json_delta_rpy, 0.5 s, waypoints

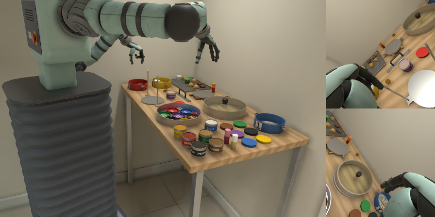R 475 -315 307, 0 0 -100, 100 0 0, 81, tips 13 -10 103, 18 89 104, 3 90 105. L 432 152 217, 0 -1 -100, -99 17 0, 28, tips 13 -12 104, 13 -67 106, 6 -37 62. Base. Camera -270 -1004 503, 56 73 -38, 80 -60 3

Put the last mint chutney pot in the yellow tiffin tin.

{"right": {"position": {"x": -0.3, "y": 0.0, "z": 0.2}, "rotation": {"roll": 0.0, "pitch": -0.1, "yaw": 0.0}}, "left": {"position": {"x": -0.3, "y": -0.1, "z": 0.1}, "grip": 0.35, "thumb": {"thumb_x": 0.1, "thumb_y": -0.1, "thumb_z": 0.0}, "index": {"index_x": 0.1, "index_y": 0.1, "index_z": 0.0}, "middle": {"middle_x": 0.0, "middle_y": 0.0, "middle_z": 0.1}}, "base": {"forward": 29.8, "left": -14.3, "turn_left": 18.0}}
